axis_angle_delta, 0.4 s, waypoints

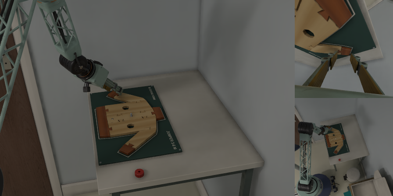R 461 813 49, 47 49 -73, -72 69 0, 58. Base. Camera 359 -657 903, 15 83 -53, 98 -20 -3

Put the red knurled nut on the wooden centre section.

position: 0.0 0.0 1.5
base: 0.0 0.0 0.0
